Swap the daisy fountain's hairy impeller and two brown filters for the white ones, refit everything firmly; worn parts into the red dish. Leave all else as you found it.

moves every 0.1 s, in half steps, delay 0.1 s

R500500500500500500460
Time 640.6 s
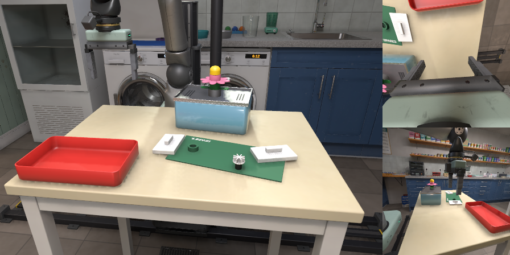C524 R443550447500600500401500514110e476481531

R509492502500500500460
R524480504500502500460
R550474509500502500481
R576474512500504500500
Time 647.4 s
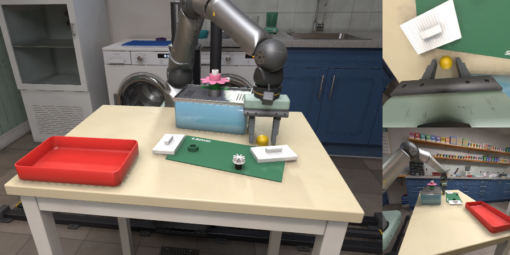C524 R546588422500600500401500514048e502499496

R497412505500502500500
R489402513500506500500
R480404524501506502505
R469412538501506502500
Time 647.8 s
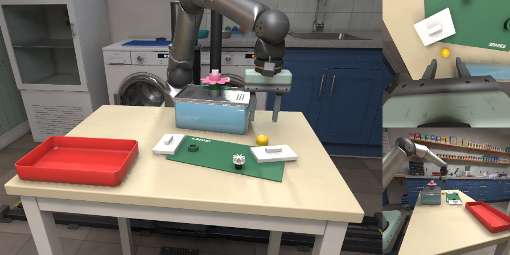C524 R545570424500600500401501516048e500495501

R458424551500506500500
R448436562500506500500
R446446567502506499500
R445452571502504499500
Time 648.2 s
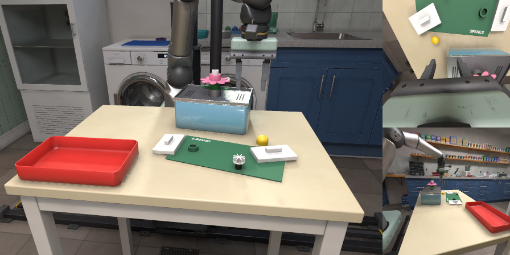C524 R536553435500600499402500521053e495486516

R441454572500504500500
R440460570501506502500
R442470570502506501500
R453490556502504499500
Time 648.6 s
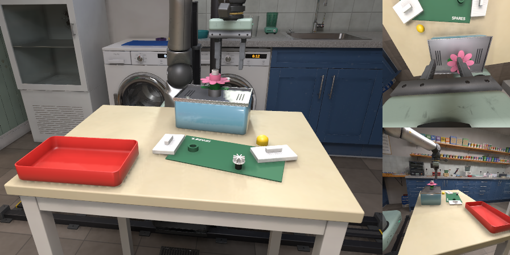C524 R523543450500600499403500525053e490479535

R470512535500504500500
R485520514
R495510505
hold
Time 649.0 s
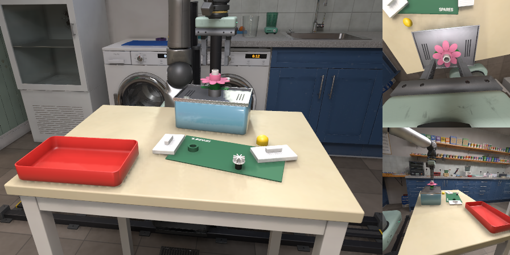C524 R515544459500600500404500527053e488478545

hold
R502520499
R502540501
R501544502
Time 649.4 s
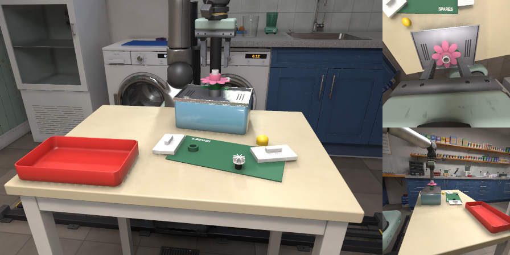C524 R515546459500600500404500527053e488478545

R500538500
R500522500
R500508500
hold
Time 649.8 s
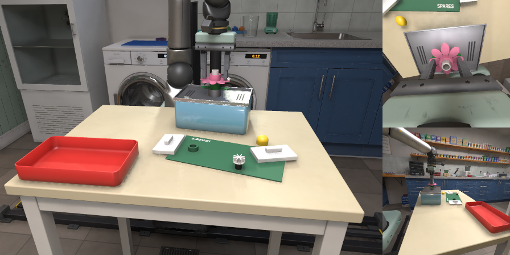C524 R516554459500600500404500527053e488478544

R500500500500500500460
R500500500500500500460
R500500500500500500460
hold
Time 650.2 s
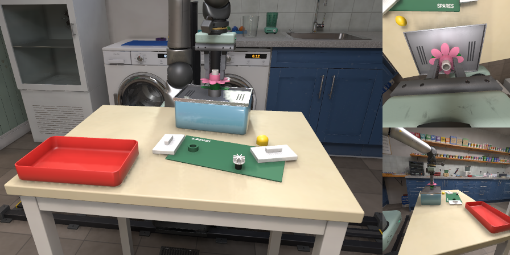C524 R516554459500600500404500527033e488478544

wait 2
R500474500
R500448500
R502430501
R511426501
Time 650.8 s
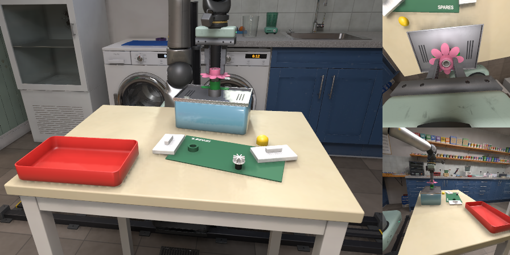C524 R516548459500600500404500527033e488478545

R535450505
R562486506
R583518506
R592538510
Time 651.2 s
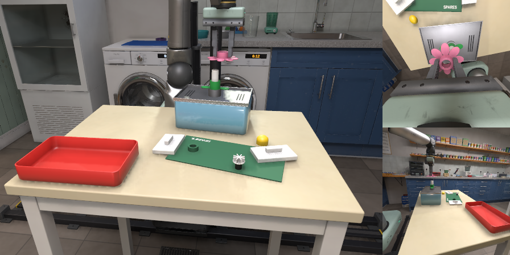C524 R523537460500600500404500527033e489478544

R596546511
R594548510
R594548510
R592550510
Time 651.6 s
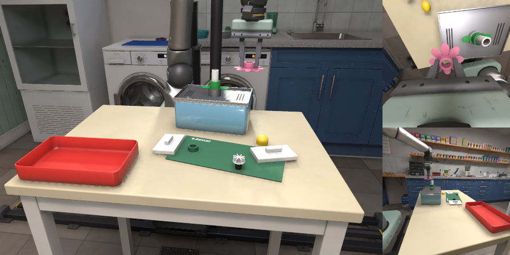C524 R544547462500600500404500527033e493479537

R586560510
R577570508
R560582506
R545594504
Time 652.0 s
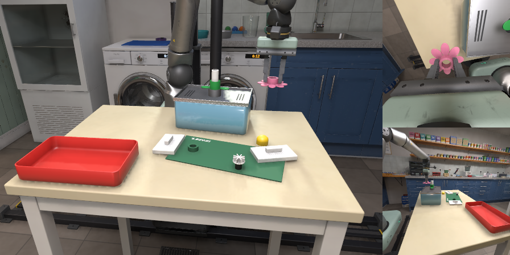C524 R563560465500600500404500527033e500483527

R528600503
R517596502
R506574500
R502550499
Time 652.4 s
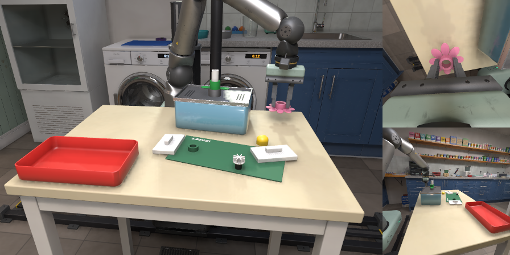C524 R570582465500600500404500527033e506487518

R498524501
hold
hold
hold
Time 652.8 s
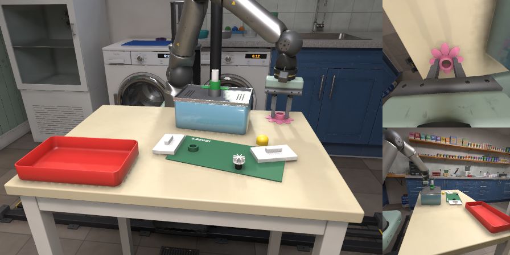C524 R570588465500600500404500527033e507488516

R500500500500500500517
hold
hold
hold
R500486500
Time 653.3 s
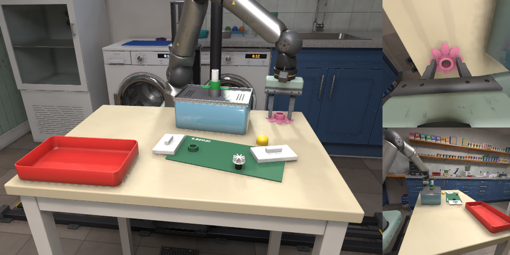C524 R570588465500600500404500527050e507488516

R499464498
R487438497
R468418496
R453408496
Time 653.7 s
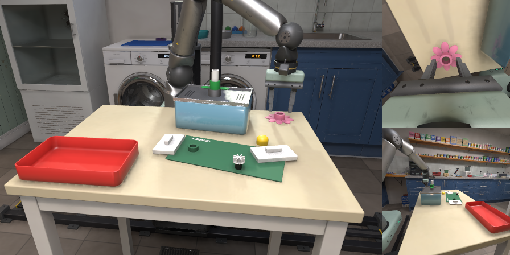C524 R569581465500600500404500527050e505486519

R445408494
R438414494
R434418493
R427424491
